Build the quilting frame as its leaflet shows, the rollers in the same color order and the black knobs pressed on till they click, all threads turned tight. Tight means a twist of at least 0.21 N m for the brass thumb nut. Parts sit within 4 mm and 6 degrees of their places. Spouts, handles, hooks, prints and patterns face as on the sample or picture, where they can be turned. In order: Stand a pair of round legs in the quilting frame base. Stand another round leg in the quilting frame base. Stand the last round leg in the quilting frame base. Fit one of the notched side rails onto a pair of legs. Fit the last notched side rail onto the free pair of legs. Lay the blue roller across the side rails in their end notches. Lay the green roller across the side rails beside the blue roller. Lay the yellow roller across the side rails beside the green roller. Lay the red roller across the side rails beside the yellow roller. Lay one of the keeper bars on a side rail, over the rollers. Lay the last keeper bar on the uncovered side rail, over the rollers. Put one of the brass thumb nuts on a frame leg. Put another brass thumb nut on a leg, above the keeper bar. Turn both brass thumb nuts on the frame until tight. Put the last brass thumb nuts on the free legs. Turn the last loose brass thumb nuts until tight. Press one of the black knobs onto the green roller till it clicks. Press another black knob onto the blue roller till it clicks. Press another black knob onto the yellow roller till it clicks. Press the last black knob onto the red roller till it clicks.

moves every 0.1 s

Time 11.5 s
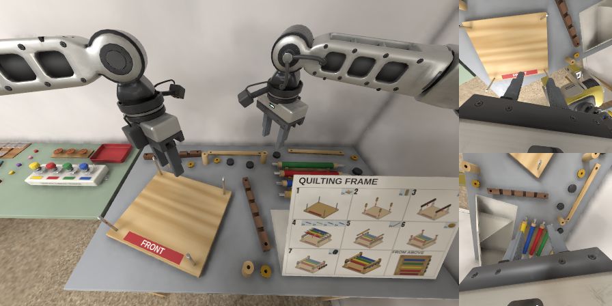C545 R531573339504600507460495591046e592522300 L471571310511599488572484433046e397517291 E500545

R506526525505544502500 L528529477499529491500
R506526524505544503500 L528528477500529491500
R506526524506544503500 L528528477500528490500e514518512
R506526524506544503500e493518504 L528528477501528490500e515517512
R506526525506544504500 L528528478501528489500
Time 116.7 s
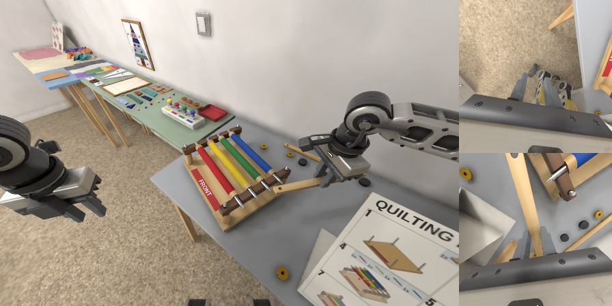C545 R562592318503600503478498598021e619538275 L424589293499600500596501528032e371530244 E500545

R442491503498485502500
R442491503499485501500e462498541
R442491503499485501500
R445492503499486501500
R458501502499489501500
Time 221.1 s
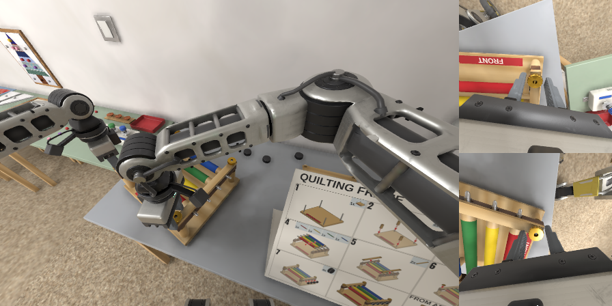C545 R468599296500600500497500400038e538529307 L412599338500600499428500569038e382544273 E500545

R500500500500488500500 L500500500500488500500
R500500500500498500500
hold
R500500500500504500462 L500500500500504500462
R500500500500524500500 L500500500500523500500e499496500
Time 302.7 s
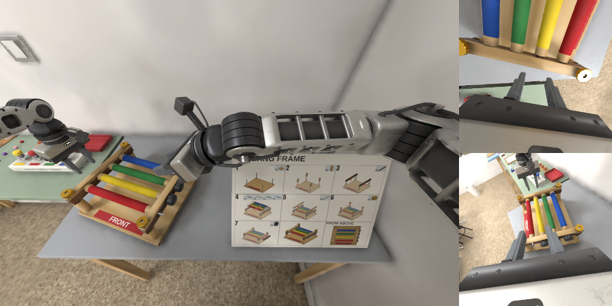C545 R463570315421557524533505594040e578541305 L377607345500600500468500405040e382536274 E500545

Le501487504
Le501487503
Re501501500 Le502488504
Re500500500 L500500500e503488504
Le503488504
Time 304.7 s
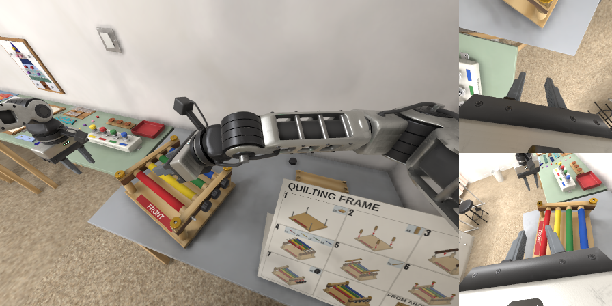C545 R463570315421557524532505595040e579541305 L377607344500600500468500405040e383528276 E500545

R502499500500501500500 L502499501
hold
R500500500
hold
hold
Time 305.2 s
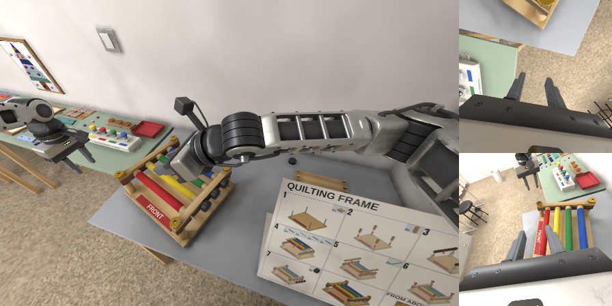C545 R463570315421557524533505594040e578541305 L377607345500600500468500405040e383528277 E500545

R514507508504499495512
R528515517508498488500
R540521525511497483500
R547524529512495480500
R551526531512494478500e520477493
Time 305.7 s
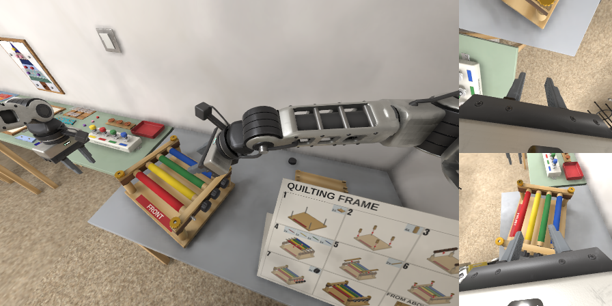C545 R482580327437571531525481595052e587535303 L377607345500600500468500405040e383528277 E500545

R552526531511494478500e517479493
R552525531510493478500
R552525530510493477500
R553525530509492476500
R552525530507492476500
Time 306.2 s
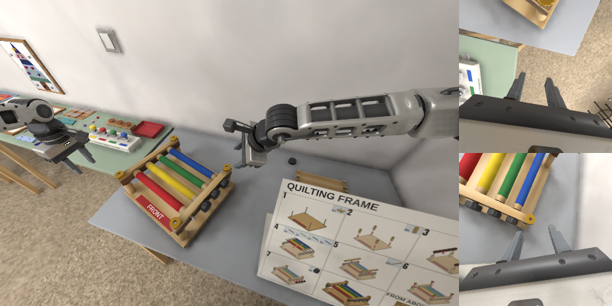C545 R510594343467586538499459591052e594527299 L377607345500600500468500405040e383528277 E500545

R552524530506491476500e503492498
R552524530505491476500e499493500
R553523530503491476500
R552524530502491476500
R552523530501490476500
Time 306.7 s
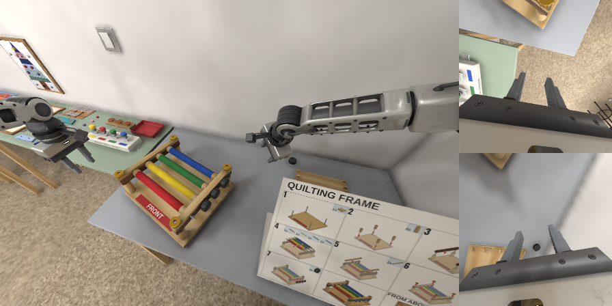C545 R539606359500591541465462585052e593525299 L377606345500600500468500405040e383528276 E500545

R553523529500490476500
R552523529499491476500
R552523529498491476500
R551521529497491476500e484520507 Le500500501
R549521527496492477500
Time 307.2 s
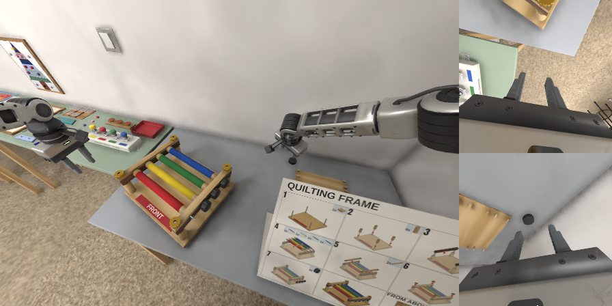C545 R568619374533586539439488578052e587532303 L377607344500600500468500405040e383529276 E500545

R537522520496494483500
R524520513497496489500e487526502
R511513506499498494500e494518499
R503505502500499498500e499508499
R499500501
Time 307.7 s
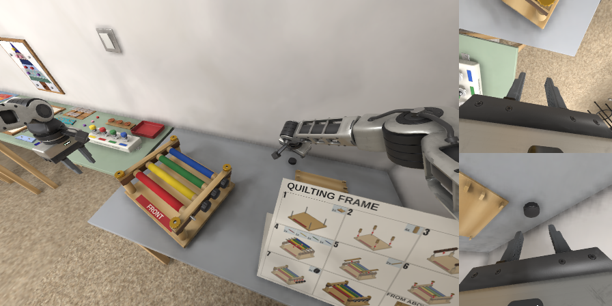C545 R577625379543582538434500575052e581542304 L377607345500600500468500405040e383528277 E500545

hold
hold
hold
R500515500
R501529500
R500531499
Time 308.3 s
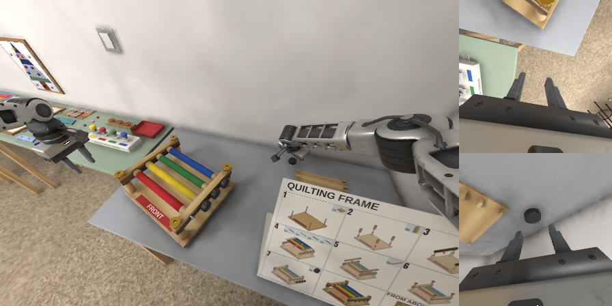C545 R577631379543582538434500575052e578546304 L377607345500600500468500405040e383529276 E500545

R500523499
R499513499
hold
hold
hold
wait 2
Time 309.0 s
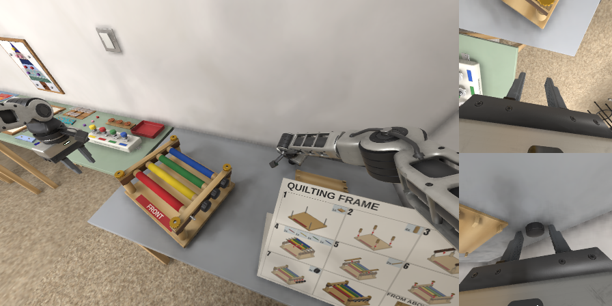C545 R577638379543582538434500575052e576551304 L377607345500600500468500405040e383528276 E500545

hold
R501499501
hold
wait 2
R500500500500501500460
R500500499500501500460
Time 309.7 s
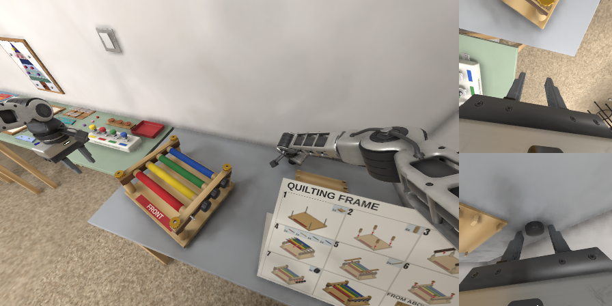C545 R577637379543582538434500575037e575551304 L377607345500600500468500405040e383528276 E500545

R499500499500500500463
hold
R500492500 L500497500
R500478500 L500491500
R501462500 L500485500
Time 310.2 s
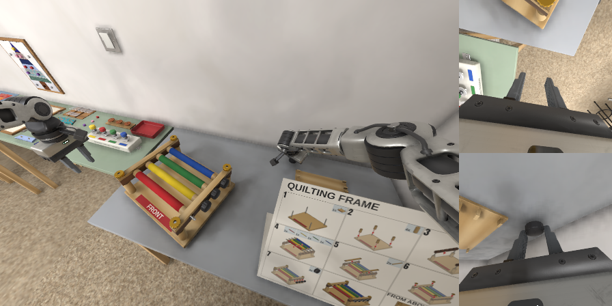C545 R577633379543582538434500575035e578547304 L377605345500600500468500405040e382528276 E500545

R501449500 L500482500
R500449500 L501483500
R500458500 L500485499
R500474500 L500490500
R500489500
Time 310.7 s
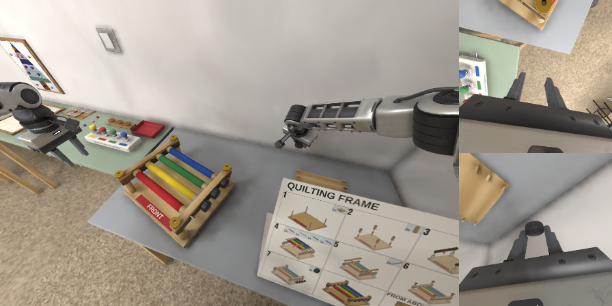C545 R577611379543582538434500575035e586532303 L377597345500600500468500405040e381525274 E500545

R500498501
hold
R500500500
B498500496
B495500483
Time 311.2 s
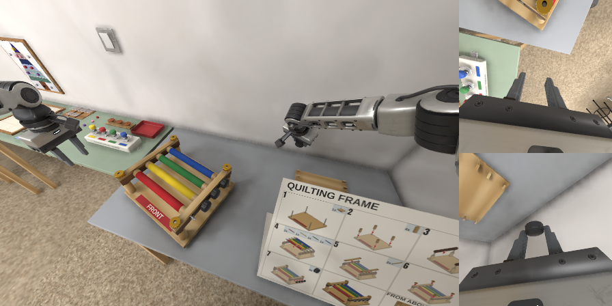C545 R577610379543582538434500575035e586532303 L377597345500600500468500405040e382525274 E500545

L500499499 B490500466
R502500499 L501499500 B485501451
L502499501 B481501440
R501500499 B479501435
B480501437
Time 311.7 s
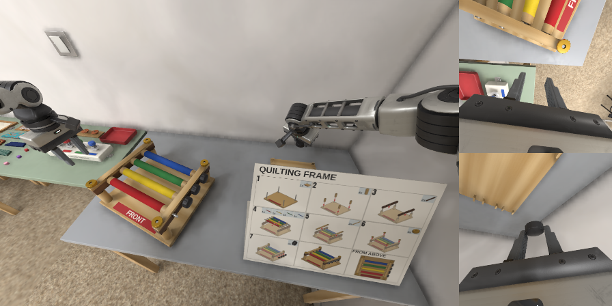C545 R578610379543582538434500575035e587532303 L378597345500600500468500405040e382525275 E500545

B482501444
B486501456
B492500472
R499500501 L499501500 B497500489
R498500502499500500500 L498501499
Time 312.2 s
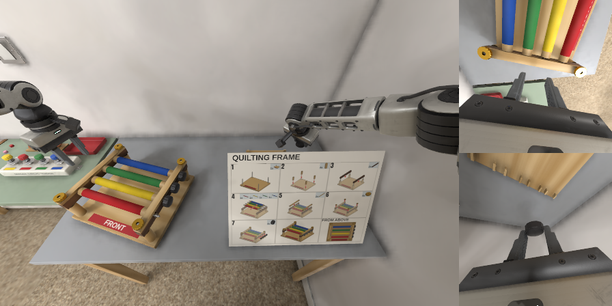C545 R578610379543582538434500575035e586532303 L377597345500600500468500405040e382525275 E500545

hold
hold
hold
hold
hold
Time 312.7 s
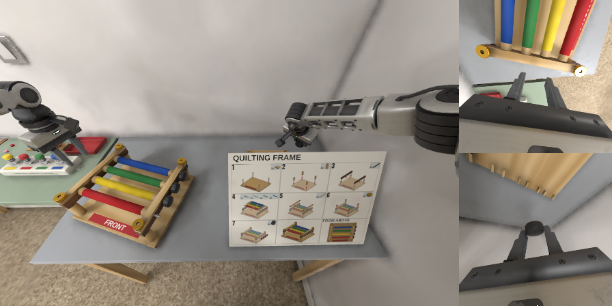C545 R577610379543582538434500575035e586532303 L377597344500600500468500405040e381525274 E500545

R500497500
R500485500 L500500499
R500469500 L499501498
R500454500 L498502497
R500444500 L498502496
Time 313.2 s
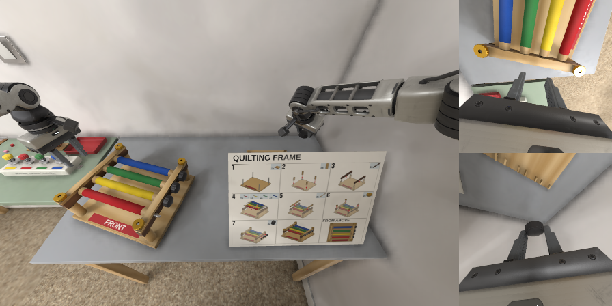C545 R577595379543582538434500575035e589526302 L377597344500600500468500405040e381526274 E500545

R500441500 L498502496
R500441499 L498502496
R495442497500501502500 L498502495500499500500
R488446493501503505500 L498502495
R473459483502505512500 L497502495
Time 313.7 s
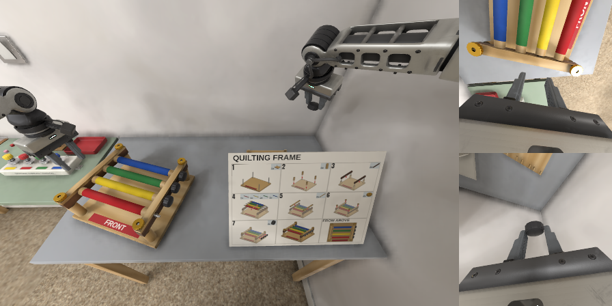C545 R573564377539584538436495577035e592511297 L376598341500600500469500405040e380526271 E500545

R459475474503507518500 L497503494
R450489469502509522500e509491491 L497503494
R447498467501510524500 L497503494
R446502466500510524500 L497504494
R446503466499511524500 L497505493500499500500
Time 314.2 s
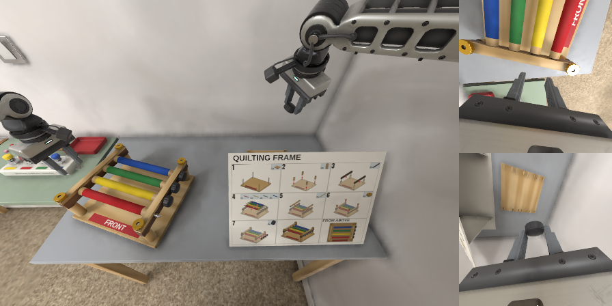C545 R546560360508593537458470585035e596507293 L374600338500600500469500405040e378527269 E500545

R445502466497511524500 L497505493
R445501465496511524500 L497505493
R445501465495511524500 L497506494
R446501465494511524500e497504503 L497506494
R446500466493510523500 L497507495
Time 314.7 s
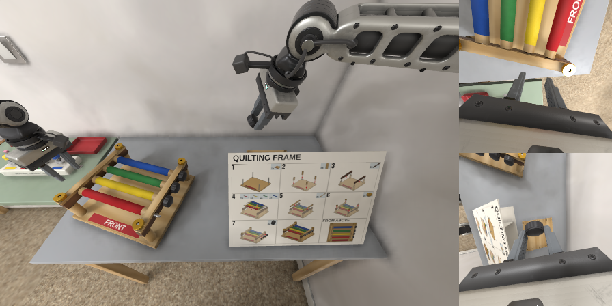C545 R516560341475592531492466594035e596510294 L372603334500600500470500405040e377528265 E500545

R446499465492510523500 L498508495
R446499465490510523500 L498508496
R446499465489509522500 L498508496
R446499465488508521500 L498508497500499500500
R447498465487508521500e483509511 L499509498
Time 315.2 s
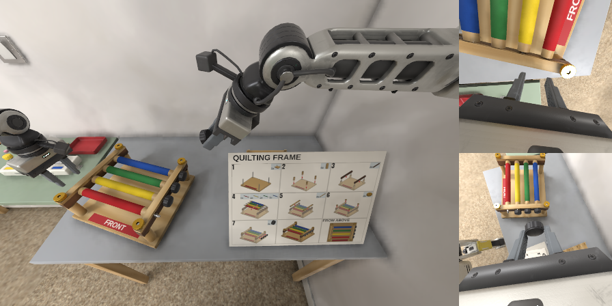C545 R487559323444580522518487597035e590515300 L371608332500600500470500405040e376529264 E500545

R448497465486508521500 L499509499
R448498465486508521500 L500508499
R448503465485507520500 L500507499
R452510468485505518500 L500507500
R464527475488503514500 L500507500
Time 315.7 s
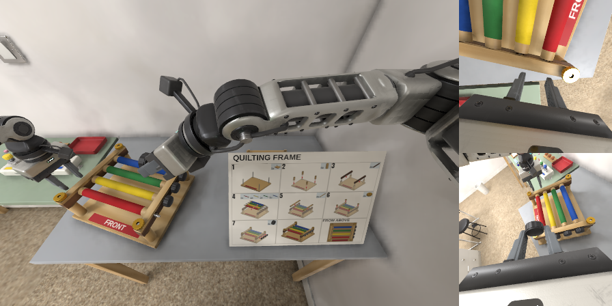C545 R460561305421560511529521594035e577526306 L371612332500600500470500405040e377530265 E500545

R477544484492502509500 L500506500
R489555493496502505500e492550496 L500506500
R497559498e497544492 L500506500
R500560500500500500500 L500505500
R501560501 L500504500
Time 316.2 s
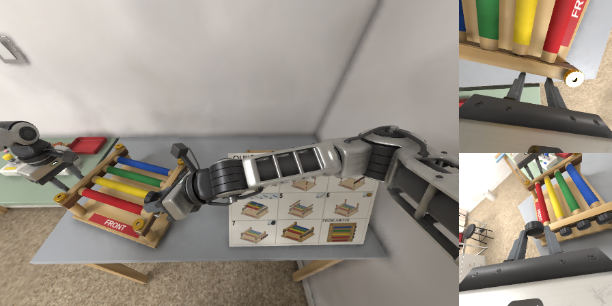C545 R455592302417555509529528592035e572551304 L371615332500600500470500405040e377531266 E500545

R501559501e499535487 L500504500
R501557500e497532486 L500503500
R500547500 L500503500
R501535500 L500503500
R501519500
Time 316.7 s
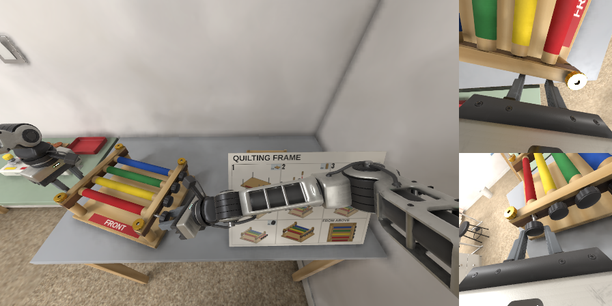C545 R456617302417555509529528592035e571567297 L371617332500600500470500405040e377532267 E500545

R500506500
hold
hold
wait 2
R494500503 L501500499
R487500505 L503500499
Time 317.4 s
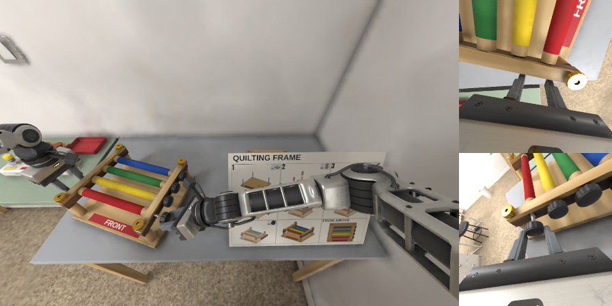C545 R454617302417555509529528592035e570568297 L371617332500600500470500405040e377532267 E500545

R486500505 L504500499
R489500503 L504500499
R492500503 L505500498
R493500502 L506500498
R493499502 L507500498
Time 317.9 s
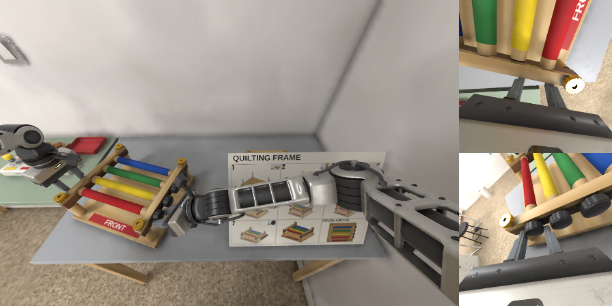C545 R450618304417556509529528592035e564568298 L373617331499600501471500404040e377532266 E500545

R491499503 L509500497
L510500497
hold
hold
R495499501e495498502 L505500498
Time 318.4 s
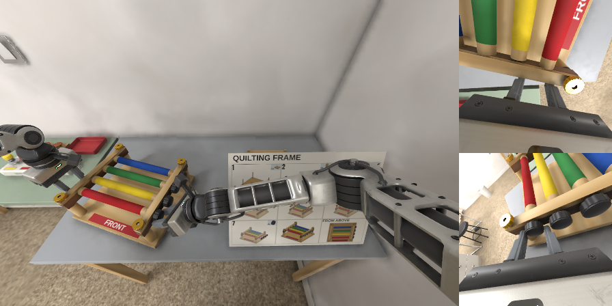C545 R450618304418556509529528592035e564567298 L373617331498600501471501404040e377531265 E500545

R498498500e499498501 L501500499
R499498500 L500500500
hold
hold
hold
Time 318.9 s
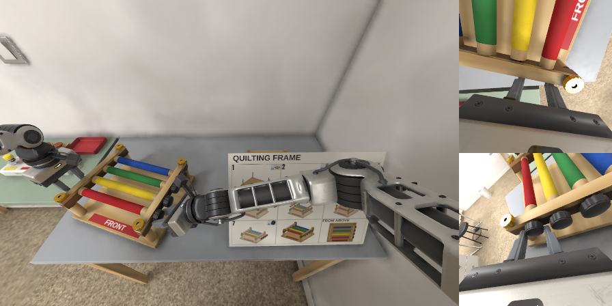C545 R450618304417556509529528592035e564567299 L373617331500600500470500405040e377532266 E500545

R499500500500500500510
R499500500500500500506
R501500500
R509500498
R516499495
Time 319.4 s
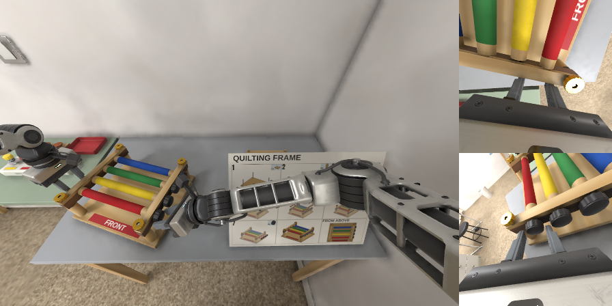C545 R452617303417556509529528592041e566567298 L373617331500600500470500405040e377532266 E500545

R513499496
R505500499
hold
hold
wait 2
R500500500500500500460
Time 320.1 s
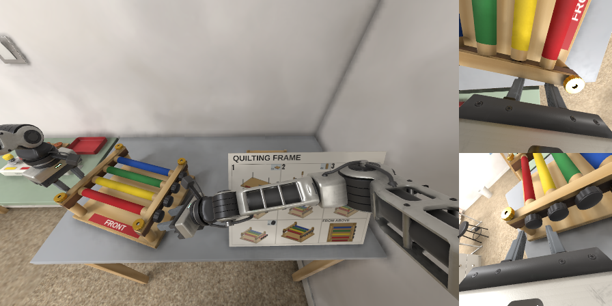C545 R454617302417556509529528592041e569567298 L373617331500600500470500405040e377532266 E500545

hold
hold
hold
R498500500
R495500501
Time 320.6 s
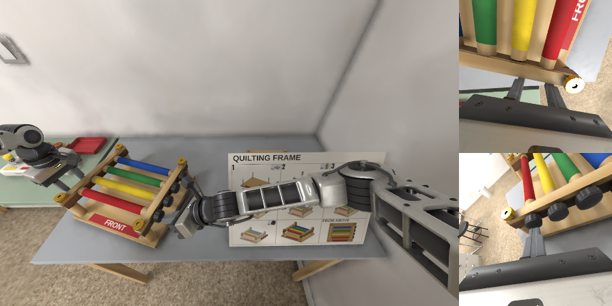C545 R454617303417556509529528592000e569567298 L373617331500600500470500405040e377532266 E500545

R492500502 L502500499
R491499503 L505500498
R490498503 L509500497
R486497504 L513500496
R484496503 L515500496
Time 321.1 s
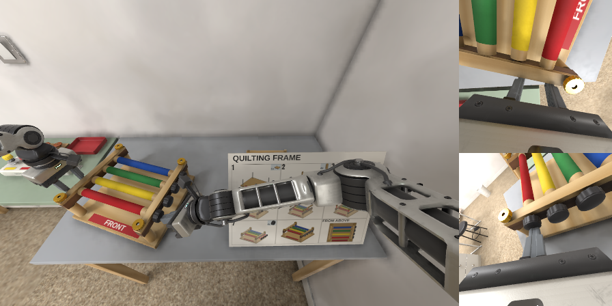C545 R453619303419558509530528591000e566567298 L373617331498600501471501404040e377532265 E500545

R485494503501499503500
hold
L515500495498501497500
hold
hold
R488494500 L511500497
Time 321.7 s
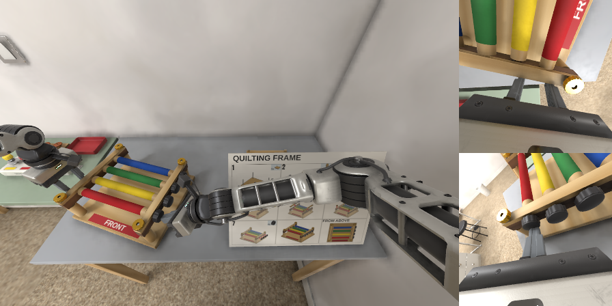C545 R453619303419558508530528591000e566566299 L373617331497600501471501404040e377531265 E500545

R491494499 L507500498
R495495499 L503500499
R499497499 L499500500
R502499499 L497500500
R504500499 L497500501
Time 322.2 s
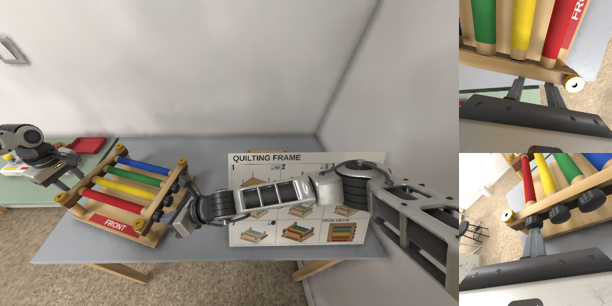C545 R453617303417556509528528592000e568567298 L372617331500600500470500405040e377532266 E500545

L498500501
hold
hold
hold
hold
R502499499 L499499500
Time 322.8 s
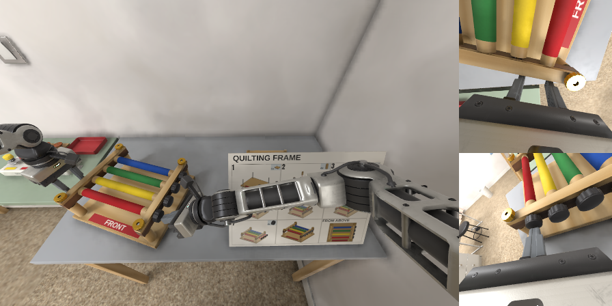C545 R454617303417555509528528592000e569568298 L372617332500600500470500405040e377532266 E500545

R511494498 L495494498
R519487497e520491501 L490486496e497493493
R517475492e519488502 L488475492e495490487
R509465485e513489503 L487468489
R501459480e504490504 L486466487
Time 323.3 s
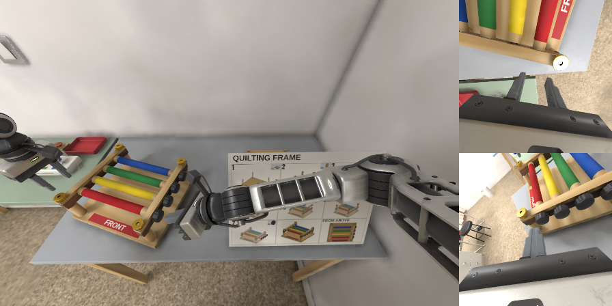C545 R460604298417555509528528592000e576563298 L366605328500600500470500405040e375529261 E500545

R495460480e496491506 L486468488
R494467483e493492506 L489474491
R495476487 L493481494
R497487493 L496490497
L499497499
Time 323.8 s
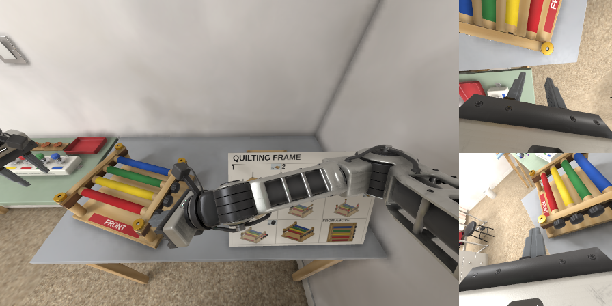C545 R458591291417556509529528592000e574560301 L362595324500600500470500405040e373527254 E500545

hold
R500500500
R500500500500500500540
hold
hold
hold
